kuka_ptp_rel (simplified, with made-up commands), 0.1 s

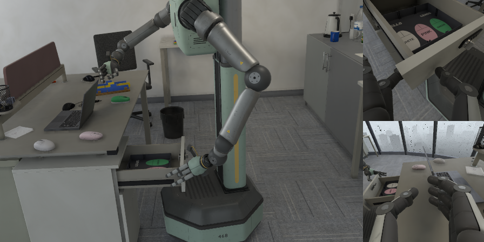R joints 22 75 -50 89 -25 55 126, 492 -312 382, 28 93 -26, 96 -28 4, 18, tips 0 -19 145, 23 17 146, 0 17 146, -23 17 146. L joints -45 37 -9 83 -26 28 83, 172 270 63, 53 -63 -57, -76 -64 -1, 40, tips 0 31 145, 23 -101 131, 0 -26 146, -23 -103 129. Torso joints 657. Base. Camera 358 1745 912, -12 -92 -38, -99 15 -6

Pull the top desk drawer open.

R: GRIP(18.1)
L: PTP_REL {A1 -0.47, A2 0.01, A3 0.05, A4 -0.19, A5 0.09, A6 0.50, A7 -0.29}
L: GRIP(37.4)
